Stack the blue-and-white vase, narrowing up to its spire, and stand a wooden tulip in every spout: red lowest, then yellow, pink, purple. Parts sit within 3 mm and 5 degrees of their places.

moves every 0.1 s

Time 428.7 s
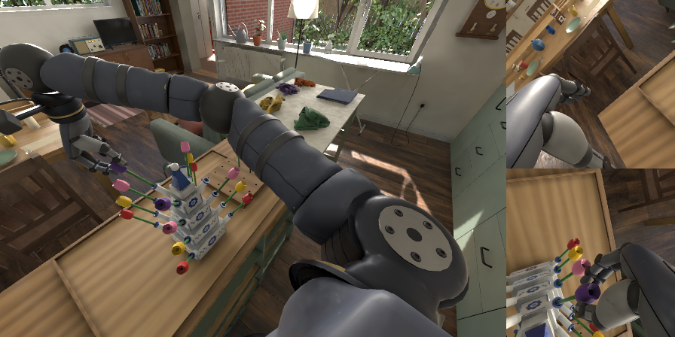C543 R418579338557582512418557501019t516529624i524563625m507562625r490543556l478542551e487543339 L363562261500600500572500431096t515512623i521394624m504394625r487393622l472396602e378558176 E454543

R499499500t500499500i500499500m500499500
Rt500498500i500502500m500502500
Rt500498500i500503500m501503500
Rt500497500i500504500m500504500
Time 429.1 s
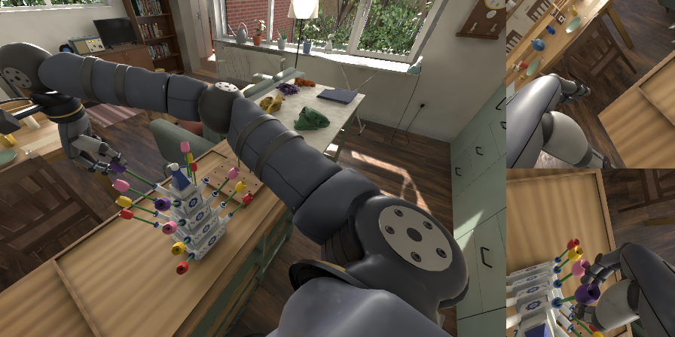C543 R417579338557582512418557501024t516526624i524565625m507564626r490543556l478542551e486543339 L363562261500600500572500431096t515512623i521394624m504394625r487393622l472396602e378558176 E454543

Rt500493500i500508500m500510500r500499502l500499501
R500499500t500491500i500511501m500512500r500498505l500499504
R496493499r500499504l500499503
R491486499i500505500m500505500r500498506l501499505
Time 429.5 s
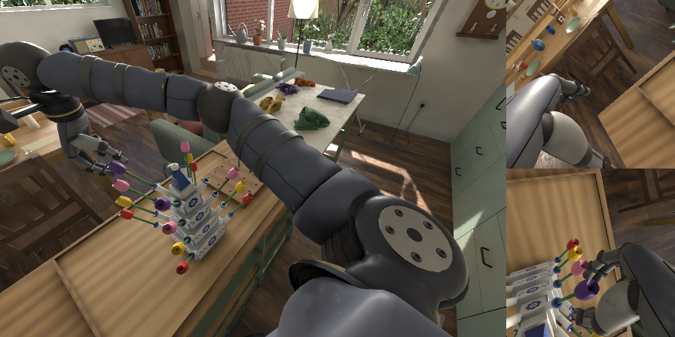C543 R416578338557582512418557501043t516518624i524576626m507576626r490542560l478540554e485542338 L363562261500600500572500431096t515512623i521394624m504394625r487393622l472396602e378558176 E454543

R491486506500500501500r500499505l500500503
R494491516501501502500t499499500l500500503
R500499532500502503500r500500502l500500502
R506504546500502504500r500500502
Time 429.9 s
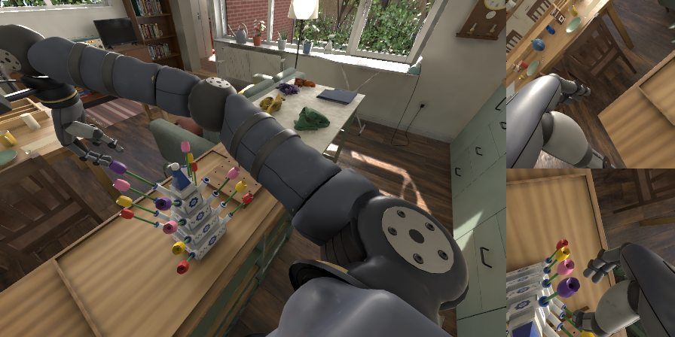C543 R414574345555583511417555502046t515516624i524577625m507578626r490541565l478540558e484540336 L363563261500600500572500431096t515512623i521394624m504394625r487393622l472396602e378558177 E454543

R513509553500503505500e516503513
R516511553500504506500e520504515
R519513551500504507500l501499501e523508518
R522515549501504507500e525511519
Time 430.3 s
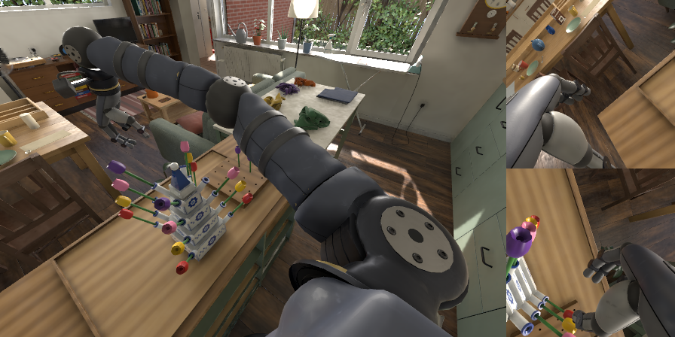C543 R420579367548587508412548506046t515516624i524577625m507578626r490541566l478540559e491542342 L363562261500600500572500431096t515512623i521394624m504394625r487393622l472396602e378558176 E454543

R526517547501504507500e528512520
R529519545500504507500e532514518
R532519543500505507500e534515517
R534521540500505507500e538516515
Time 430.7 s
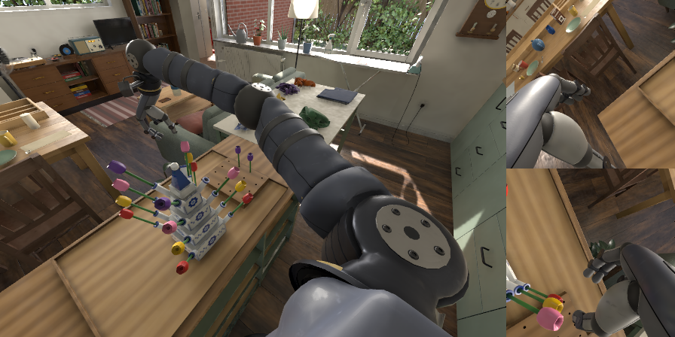C543 R431587387540592505409539513046t515516624i524577625m507578626r490541566l479539559e504548350 L363562261500600500572500431096t515512623i521394624m504394625r487393622l472396602e378558176 E454543

R536521537501505508500
R538524534501505508500
R540524532500505508500
R542525529500505508500
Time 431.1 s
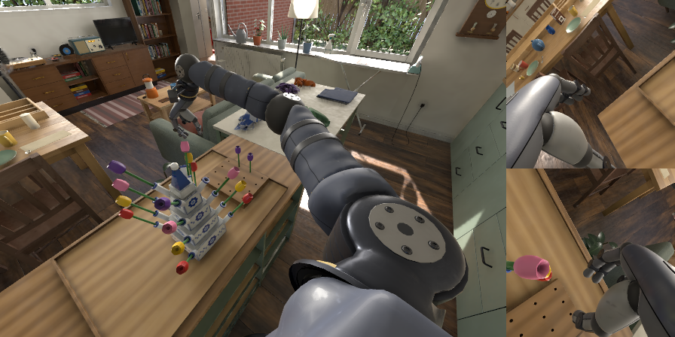C543 R447597402529596503406527520046t515516624i524577625m507578626r490541566l479539559e521555356 L363562261500600500572500431096t515512623i521394624m504394625r487393622l472396602e378558176 E454543

R543526526500505508500
R544527524500505508500e544515501
R545527521500505508500e543512499
R546527518500505508500
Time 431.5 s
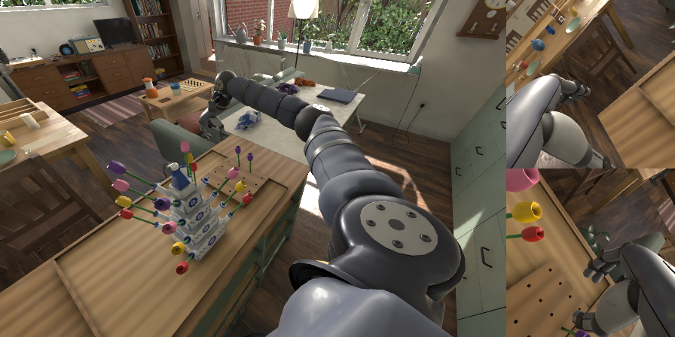C543 R465609412517599501405516527046t515516624i524577625m507578626r490541566l479539559e540562356 L363562261500600500572500431096t515512623i521394624m504394625r487393622l472396602e378558176 E454543

R547528515500505508500
R548529513500505508500
R547529510500505507500
R544528507500504506500
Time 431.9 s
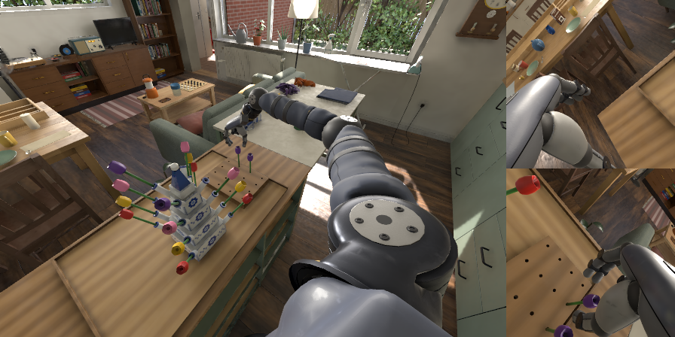C543 R485621418506600500406505534046t515516624i524577625m507578626r490541566l479539559e558568353 L363562261500600500572500431096t515512623i521394624m504394625r487393622l472396602e378558176 E454543

R535523504500503505500
R525518502500503504500
R513510500
R504504500
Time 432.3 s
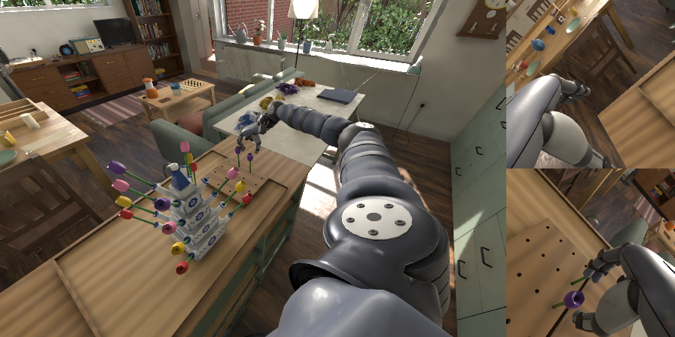C543 R496629420500600500407500538046t515516624i524577625m507578626r490541566l479539559e566570350 L363562261500600500572500431096t515512623i521394624m504394625r487393622l472396602e378558176 E454543

hold
hold
R500511500t500504500i500497500m499496499
R501522500t500505500i500495500m499494499
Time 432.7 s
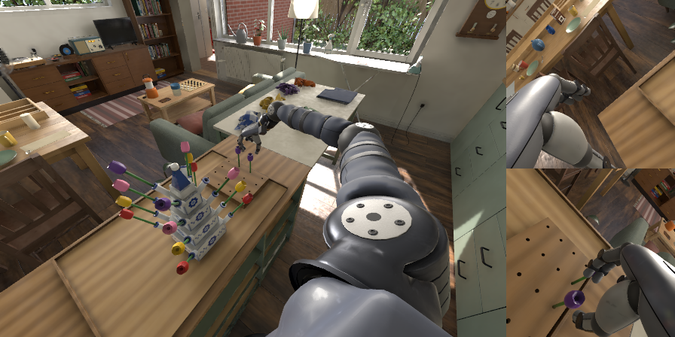C543 R496629420500600500407500538046t515516624i524577625m507578626r490541566l479539559e566570350 L363562261500600500572500431096t515512623i521394624m504394625r487393622l472396602e378558176 E454543

R501525500t500505500
R500521500t500505500i500495500m500495500
R500512500t500504500i500496500m500496500
R500504500t500504500i500495500m500496500
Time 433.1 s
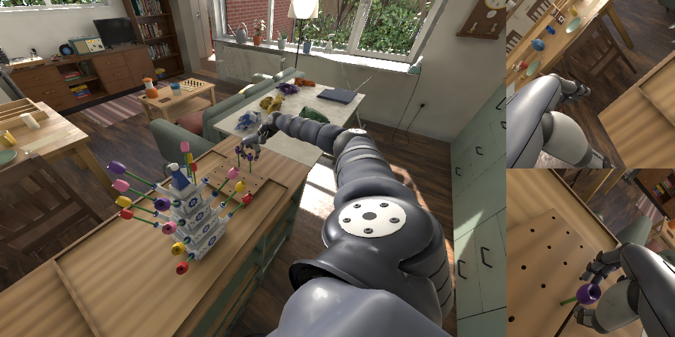C543 R496640420500600500407500538033t515523625i524570625m506570625r490541566l479539559e564574350 L363562261500600500572500431096t515512623i521394624m504394625r487393622l472396602e378558176 E454543

Rt500504500i500496500m500496500
Rt500505500i500496500m500496500
Rt500505500i500496500m500496500
Rt500505500i500495500m500496500
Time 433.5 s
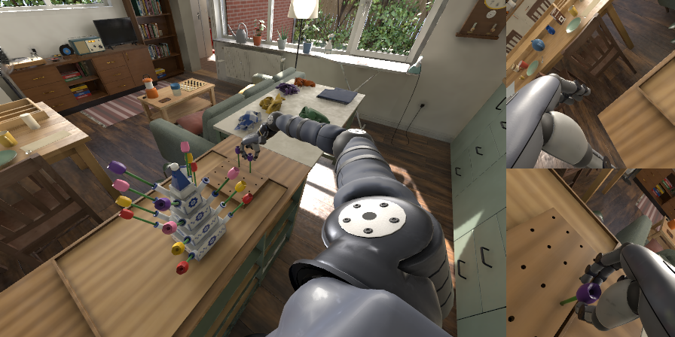C543 R496640420500600500407500538024t515527625i524566625m506566625r490541566l479539559e564574350 L363562261500600500572500431096t515512623i521394624m504394625r487393622l472396602e378558176 E454543

Rt500500499i500495500m500501500
Rt500502499i499500500m501500500
Rt501509498i499498499m500497499r500500499l500500499
Rt501516496i499495498m500493498r500500497l500500497
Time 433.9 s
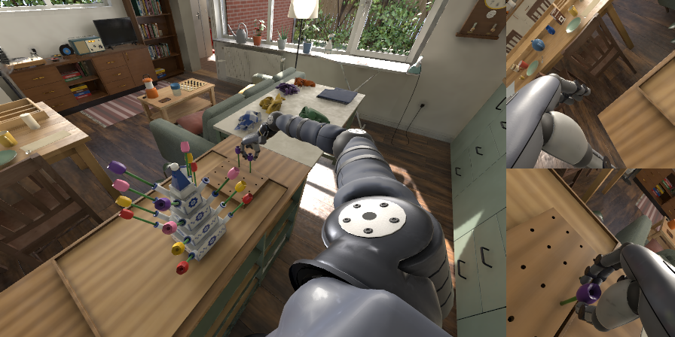C543 R496640420500600500407500538023t515527624i524564626m506566625r490541566l479539559e564574350 L363562261500600500572500431096t515512623i521394624m504394625r487393622l472396602e378558176 E454543

R500498500t501513497m499494498l501500497
R500489500t501512497m500494498r500500497
R500479499i499494498m500493498r500500497l501501498e505487502
R500472499l500500498e506487501
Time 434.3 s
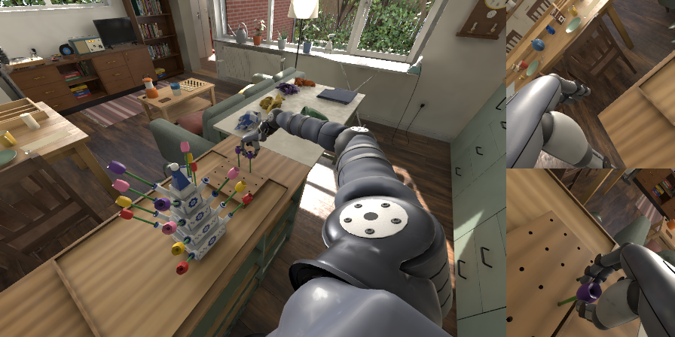C543 R497635420500600500407500538020t515530624i524564625m506565625r490540562l479539556e565571350 L363562261500600500572500431096t515512623i521394624m504394625r487393622l472396602e378558176 E454543

R499469498t501513496r500500497l500500498e507489499
R499471490500499502500r500500497l500500498e513489497
R498472481499499504500t501514496i498494498m500493497l500501498e521486493
R498470470499498506500i498493498r500501497l500501498
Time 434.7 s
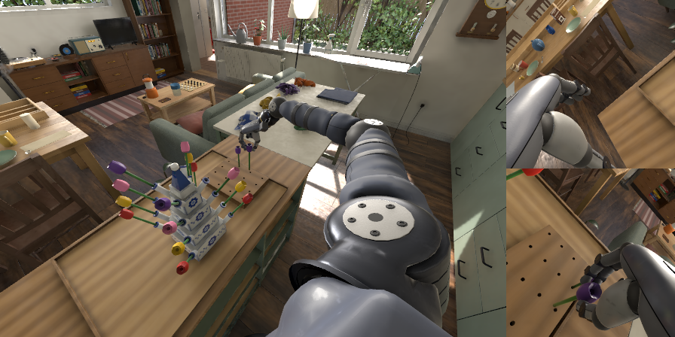C543 R496623416497600500407498537020t515530624i524564625m506565625r490540559l479540553e571566349 L363562261500600500572500431096t515512623i521394624m504394625r487393622l472396602e378558176 E454543

R497466463499498508500l500501498
R497465459499498509500t501515496m499492497
R496466458499498510500t501516495i499492498r499501499l500501499
R496467459499497510500
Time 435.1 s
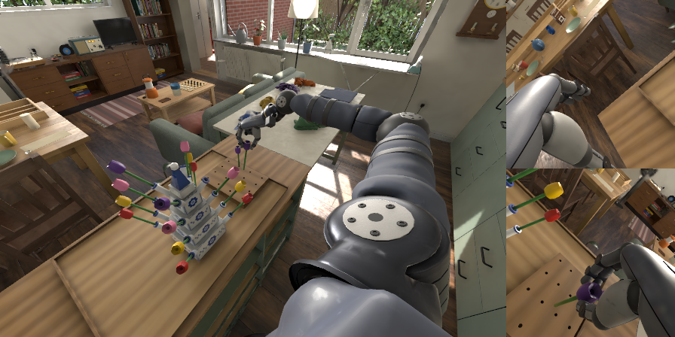C543 R494608399485599499407486534020t515530624i524564625m506565625r490541557l478541551e584558342 L363562261500600500572500431096t515512623i521394624m504394625r487393622l472396602e378558177 E454543

R497467459498497511500
R497467459498497511500r500501499
R498467459498497512500
R498466459498497512500
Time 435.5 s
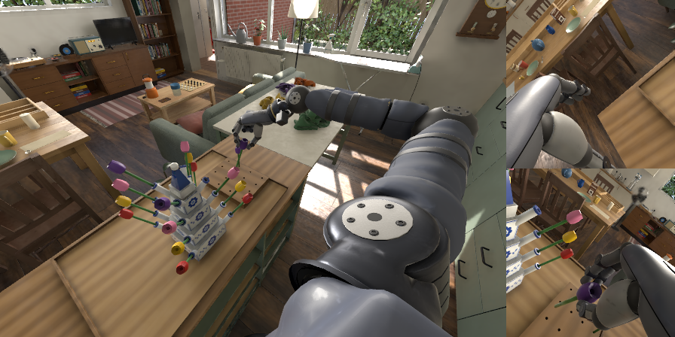C543 R492593381469595497409471531019t515530624i524564625m506565625r490542556l478541551e595551332 L363562261500600500572500431096t515512623i521394624m504394625r487393622l472396602e378558176 E454543

R497467459499497512500
R497467459499497512500
R497468459498497511500
R497469460498497510500
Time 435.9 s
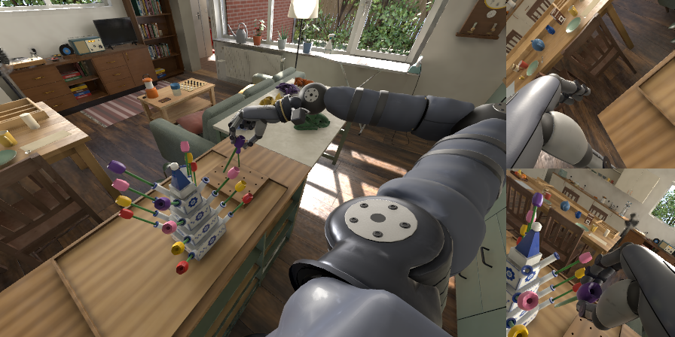C543 R491580365455589494414458528019t515530624i524564625m506565625r490542556l478541551e603545322 L363562261500600500572500431096t515512623i521394624m504394625r487393622l472396602e378558176 E454543

R496471462499498510500
R496479470499498508500
R496487479499498505500
R496494489
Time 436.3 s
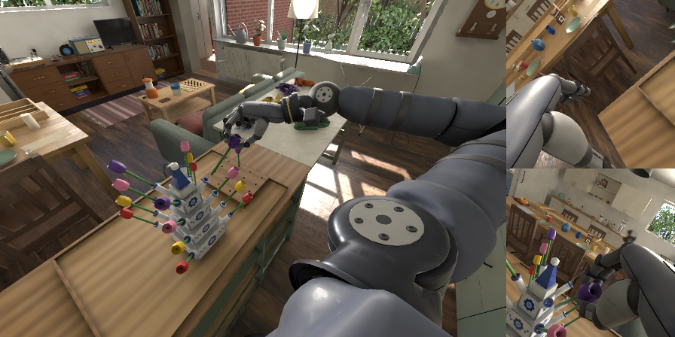C543 R489569350444583491419448526019t515530624i524564625m506565625r490542556l478541551e607544316 L363562261500600500572500431096t515512623i521394624m504394625r487393622l472396602e378558177 E454543

hold
hold
Rm500491496
R500501500
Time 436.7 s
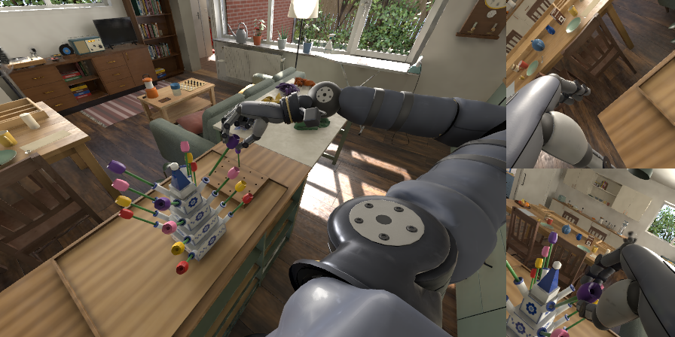C543 R488569349444582491419448526019t515530624i524564625m506565625r490542556l478541551e607544316 L363562261500600500572500431096t515512623i521394624m504394625r487393622l472396602e378558176 E454543

R498504500498499501500
R495508501497498502500
R494510501
R493511500
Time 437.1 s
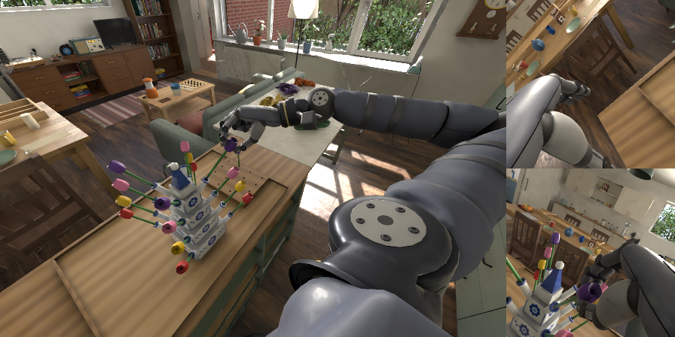C543 R487571349443581487419447526019t515530624i524564625m506564625r490542556l478541551e606546318 L363562261500600500572500431096t515512623i521394624m504394625r487393622l472396602e378558177 E454543

R491513499
R489515497
R490515498
R492512499t500515496
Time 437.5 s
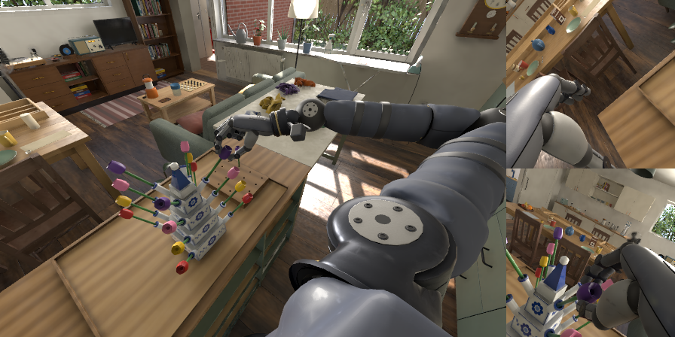C543 R483577348443581487419447526019t515530624i524564625m506564625r490542556l478541551e604546322 L363562261500600500572500431096t515512623i521394624m504394625r487393622l472396602e378558176 E454543

R495506499
hold
hold
hold
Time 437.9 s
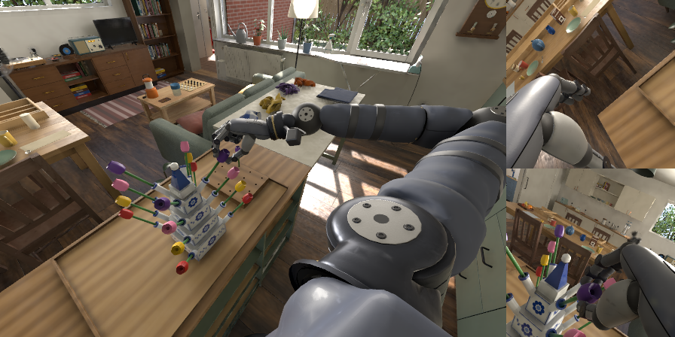C543 R481579348443581487419447526019t514529624i524563625m506564625r490542556l478541551e603547323 L363562261500600500572500431096t515512623i521394624m504394625r487393622l472396602e378558176 E454543

Rt501512497i499494499m500494498
R501500501t500504499i500498499m500498499
Rt500499500i500501500m500501500
Rt500498500i500502500m500502500
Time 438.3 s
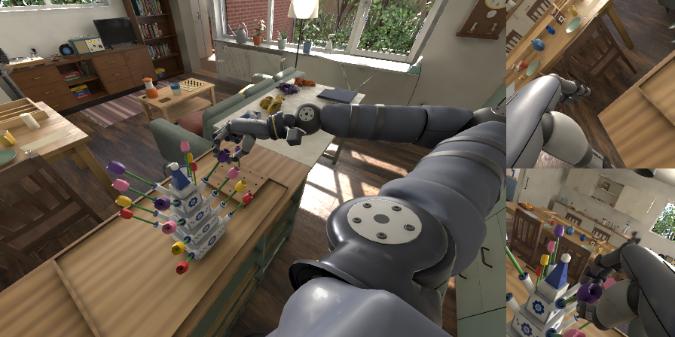C543 R482579348443581488419447526021t514528624i524564625m506565625r490542556l478541551e603547323 L363562261500600500572500431096t515512623i521394624m504394625r487393622l472396602e378558176 E454543

R500499500t500497500i500503500m500503500
Rt500496500i500504500m500504500
R500499500t500489500i500512500m500511500r500500503l500500503
R505493500t501491500m500509500r500499504l500499503
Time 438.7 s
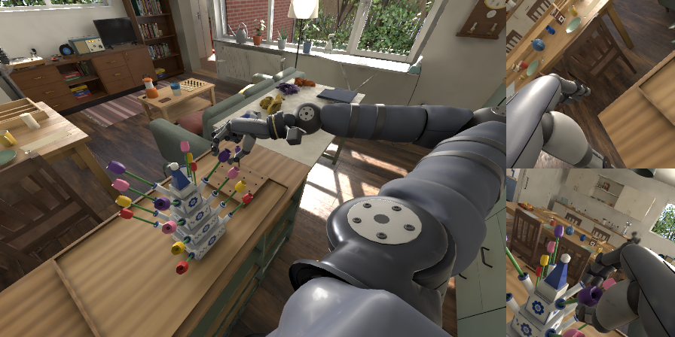C543 R482579348443581488419447526032t514523624i524569625m506571625r490542557l478541552e603547323 L363562261500600500572500431096t515512623i521394624m504394625r487393622l472396602e378558176 E454543

R510486502t501493500r500498507l501498506
R510487507500501499500
R507494514500502498500r500500503l500500503
R502504528500503496500r500500502l500500502
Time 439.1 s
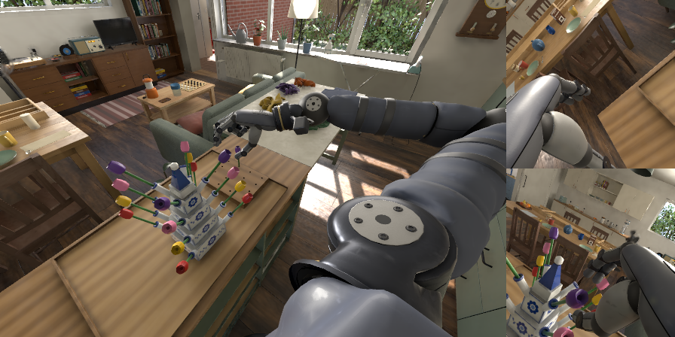C543 R485574351444582489419448527046t515516624i524577625m506577625r490541563l479539557e604546321 L363562261500600500572500431096t515512623i521394624m504394625r487393622l472396602e378558177 E454543

R499513540499504494500r500500502l500500502
R497520546499505492500
R497523548500506490500r500500502
R497524548501507490500
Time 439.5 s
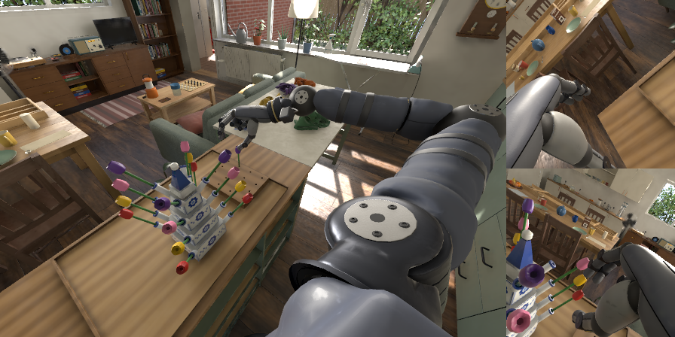C543 R485582370453588491416458533046t515516624i524577625m506577625r490541565l478539559e598549329 L363562261500600500572500431096t515512623i521394624m504394625r487393622l472396602e378558176 E454543

R497525547501507490500
R497527546501507489500
R497529546500507489500
R497530546500508489500
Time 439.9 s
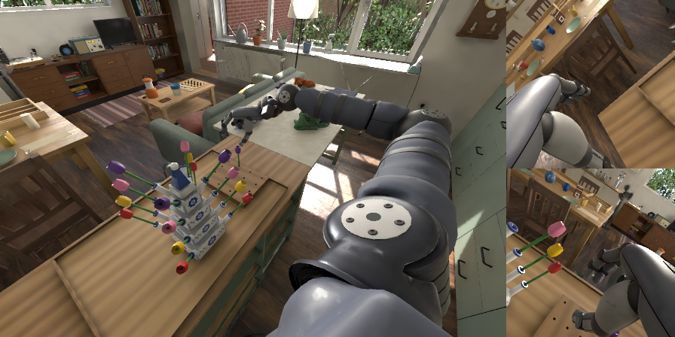C543 R484592388464593495414469540046t515516624i524577625m506577625r490541566l478539559e587557340 L363562261500600500572500431096t515512623i521394624m504394625r487393622l472396602e378558176 E454543

R497530545501508489500
R497531544501507489500e468514519
R497532543501507489500
R497533543501507489500
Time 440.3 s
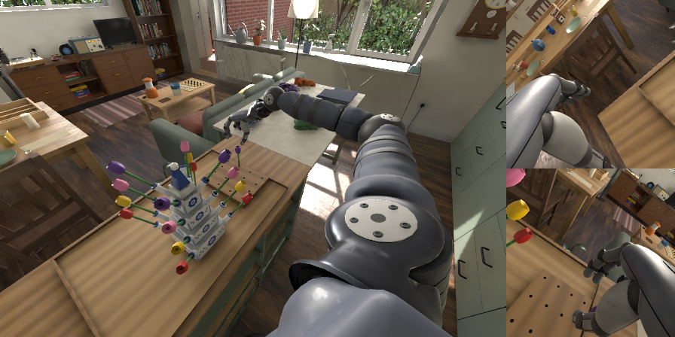C543 R483608410481598498415485551046t515516624i524577625m506577625r490541566l478539559e573563348 L363562261500600500572500431096t515512623i521394624m504394625r487393622l472396602e378558176 E454543

R497535542501507490500
R497535540501506490500
R498534537501505491500
R499528529501504493500
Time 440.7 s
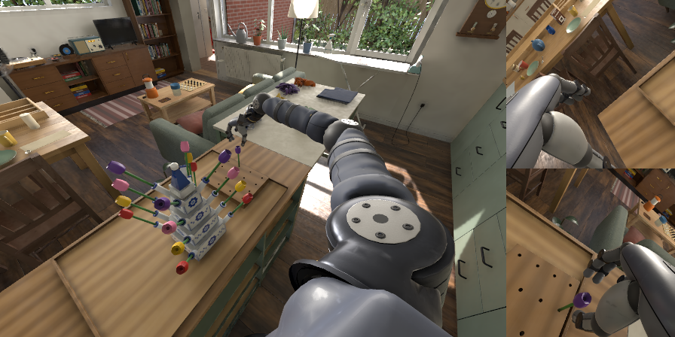C543 R482621425494600499418496558046t515516624i524577625m506577625r490541566l478539559e555570353 L363562261500600500572500431096t515512623i521394624m504394625r487393622l472396602e378558176 E454543

R499522520502503495500
R499512511
hold
R501499500
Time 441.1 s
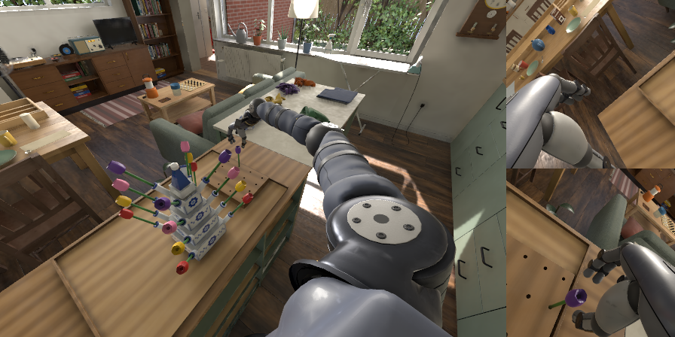C543 R482629432500600500420500560046t515516624i524577625m506577625r490541566l478539559e547572354 L363562261500600500572500431096t515512623i521394624m504394625r487393622l472396602e378558176 E454543

hold
R501501500t500504500i500497500m500497500
R500509501t500505500i500495500m500495500
R499519502t500505500i500495500
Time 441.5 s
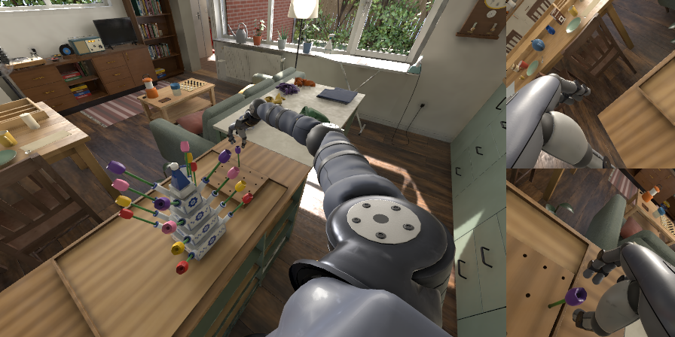C543 R482630433500600500420499560043t515518624i524576625m506576625r490541566l478539559e546573354 L363562261500600500572500431096t515512623i521394624m504394625r487393622l472396602e378558176 E454543

R499523501500500499500t500505500i500495500m500495500
R500520500t500504500i500495500m500495500
R501512500t500504500i500495500m500495500
R500504500t500504500i500495500m500495500
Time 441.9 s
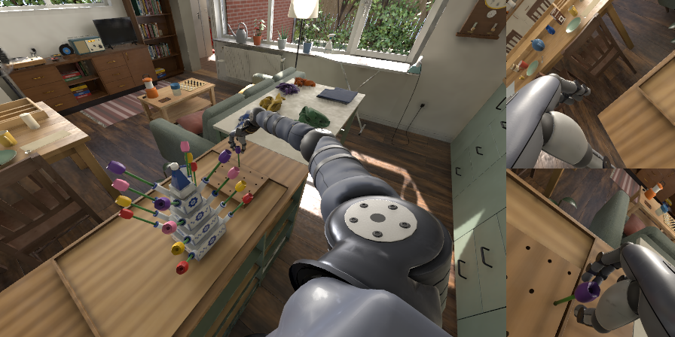C543 R482639433501600500420500561030t515524624i524568625m506568625r490541566l478539559e544576354 L363562261500600500572500431096t515512623i521394624m504394625r487393622l472396602e378558176 E454543

Rt500504500i500495500m500495500
Rt500505500i500495500m500495500
R500500500t500505500i500495500m500495500
Rt500501500i500499500m501500500
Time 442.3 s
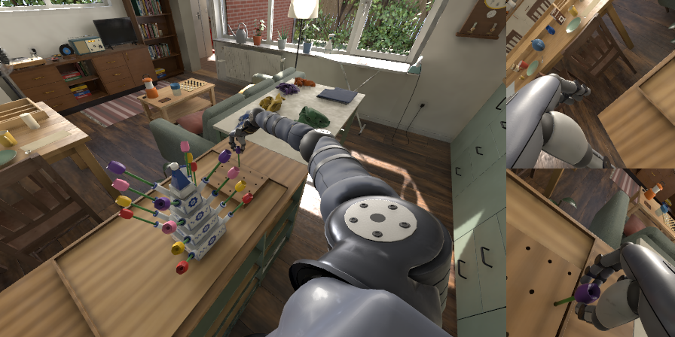C543 R482639433501600500420500560022t515527625i524564626m506564626r490541566l478539559e543577354 L363562261500600500572500431096t515512623i521394624m504394625r487393622l472396602e378558176 E454543

Rt500508498i499497499m500498499r500500499
Rt501515496i498494498m500495498r500500497l500500497
Rt502518494i498491497m500492496l501500497
Rt502517495r500500497
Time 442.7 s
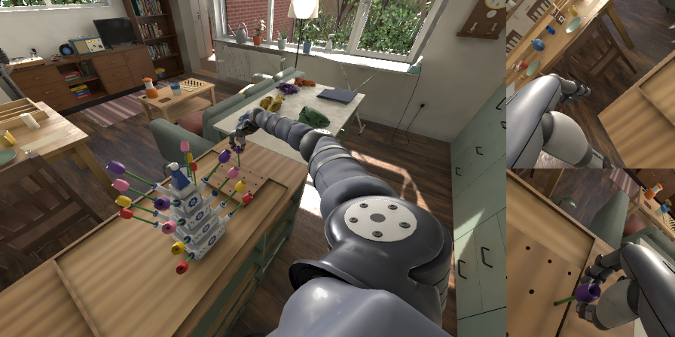C543 R482639433501600500420500560020t515529624i524564626m506564625r490541564l478540557e543576354 L363562261500600500572500431096t515512623i521394624m504394625r487393622l472396602e378558176 E454543

R500499500t502517495i499489497m500490496r500500497l501501498
R500491500i499490497m499491497l501501498
R500480500r500500497l500500498
R500473500t502518495r500500497l500500498
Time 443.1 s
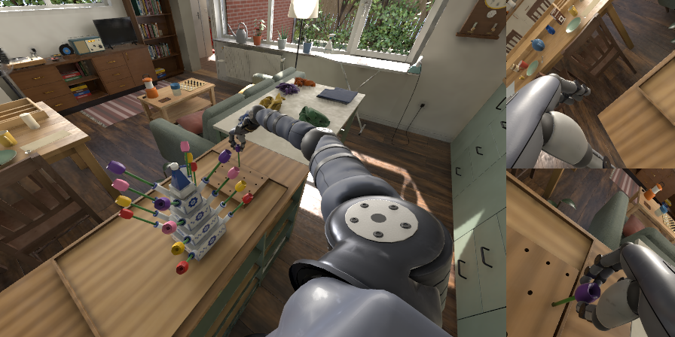C543 R482635433500600500420500560019t515529624i524563625m506563625r490541561l479540555e544575354 L363562261500600500572500431096t515512623i521394624m504394625r487393622l472396602e378558176 E454543

R500471498e509485502
R497471492499500500500r500501497l500501498e512483502
R493473485e515487500
R488471477498500500500e516489499
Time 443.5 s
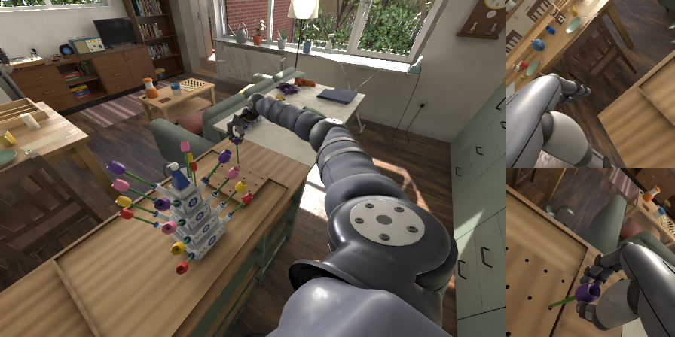C543 R481623430501600500420501560019t515529624i524563625m506562625r490541558l479541552e549569355 L363562261500600500572500431096t515512623i521394624m504394625r487393622l472396602e378558176 E454543

R484466471497500500500t503518495r499501498l500501499e514488499
R482464467495499500500e509487500
R481463466494498500500e504486501
R481464467493498500500
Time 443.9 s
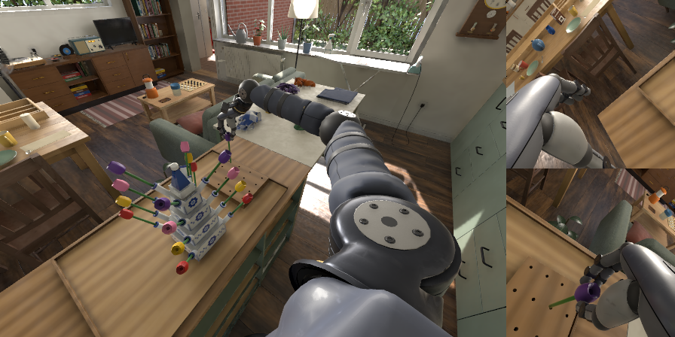C543 R473608416501600494420504559019t515529624i524563625m506562625r490542556l478542551e554564355 L363562261500600500572500431096t515512623i521394624m504394625r487393622l472396602e378558176 E454543

R480464468492498499500
R479464469490498499500
R477464469488497499500
R476465470487497499500
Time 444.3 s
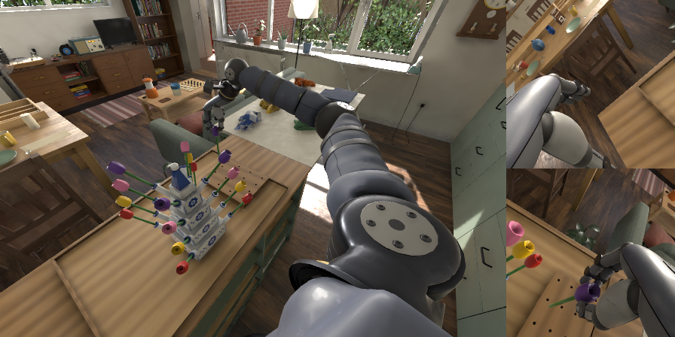C543 R466595404502598482418512556019t515529624i524563625m506562625r490542556l478542551e549559356 L363562261500600500572500431096t515512623i521394624m504394625r487393622l472396602e378558176 E454543

R476465471485497499500
R475465472484496499500
R473466474484496499500
R472469477484496499500
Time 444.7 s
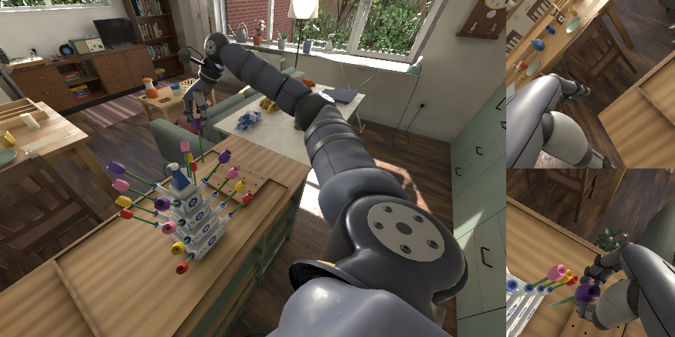C543 R455579390505592461416525548019t515529624i524563625m506562625r490542556l478542551e535554357 L363562261500600500572500431096t515512623i521394624m504394625r487393622l472396602e378558176 E454543

R472473481485497499500
R476482486489498499500
R482491491493498499500
R491497496
